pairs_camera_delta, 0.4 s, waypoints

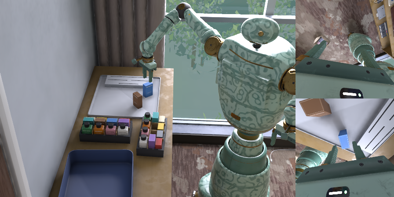R 0 -122 2320, 0 82 57, -59 -46 66, 47. L 591 220 1671, 0 82 57, -66 -43 62, 110. Base. Camera 1352, 0 -82 -57

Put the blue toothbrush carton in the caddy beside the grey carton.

R: position x=-1 y=+33 z=+21 rotation rx=+0.0 ry=+0.4 rz=+0.2 | L: position x=+0 y=+0 z=+0 | base forward=+0 left=+0 turn_left=+0.0
